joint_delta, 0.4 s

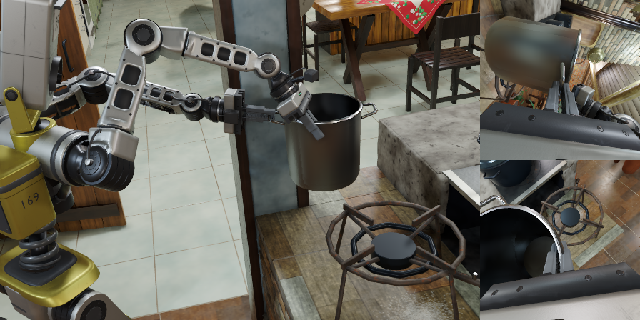R joints 139 -9 131 92 20 37 31, 461 -517 438, 17 -55 -82, -96 -30 0, 4. L joints 102 -22 -109 58 -16 -10 -139, 484 -365 450, 38 -92 -12, 7 -10 99, 8. Torso joints 421. Camera -573 -1070 1016, 69 54 -48, 57 -82 -10

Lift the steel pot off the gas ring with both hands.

R410516536346504531527497 L439505497402458523489492 T501
